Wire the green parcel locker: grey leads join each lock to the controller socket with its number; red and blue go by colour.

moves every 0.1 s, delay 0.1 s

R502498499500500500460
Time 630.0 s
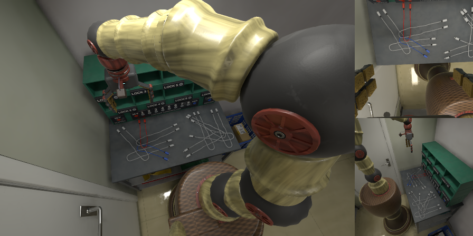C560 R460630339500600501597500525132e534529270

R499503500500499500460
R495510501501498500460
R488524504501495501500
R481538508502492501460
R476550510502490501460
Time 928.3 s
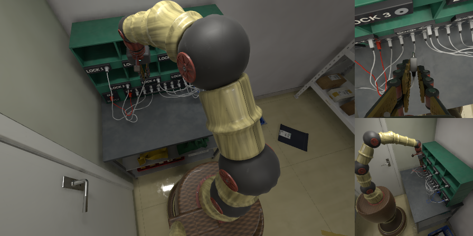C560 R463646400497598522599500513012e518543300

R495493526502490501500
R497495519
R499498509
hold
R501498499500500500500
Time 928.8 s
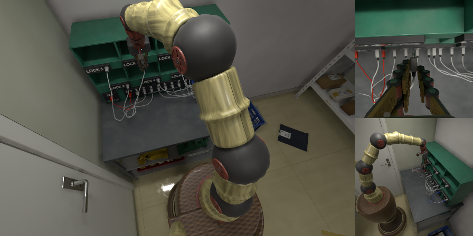C560 R461644410494597523597500525012e517546308

hold
hold
hold
R501498502
R500498504
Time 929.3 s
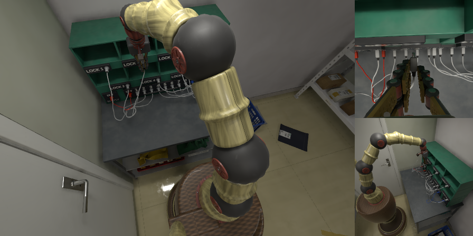C560 R460644410494597522597500525012e516547308

R500499505
R500499505500501500500
R500499505
R500498505
R500498505
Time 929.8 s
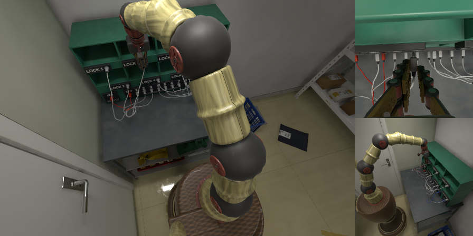C560 R460644414494597522597500524012e515548310

R500497505
R500497505
R500498506
R500497507
R499497507
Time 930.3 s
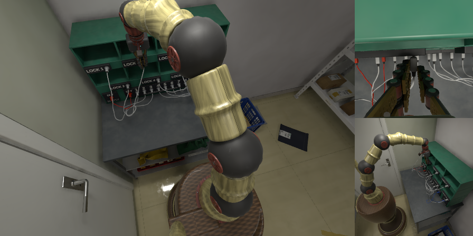C560 R459644416494597522597500525012e514550313

R499497507
R499497509
R498496512
R498496514
R501499501500500500500
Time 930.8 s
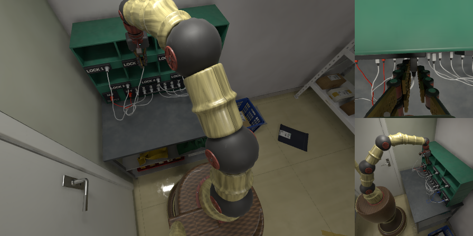C560 R458644419495598519597500525012e512552318

hold
hold
hold
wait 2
R501500499
R502500498
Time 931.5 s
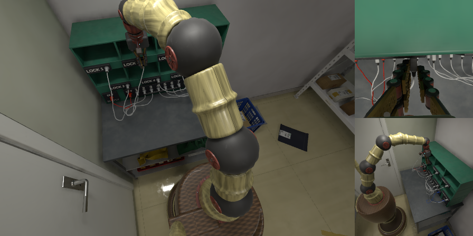C560 R459644417496598518597500525012e513552316

hold
R502499498
hold
hold
R502499498500500500512
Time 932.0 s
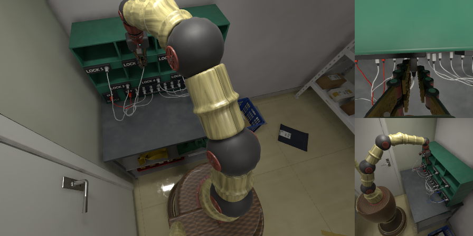C560 R459644416495598519597500525012e514551314

hold
hold
hold
hold
hold
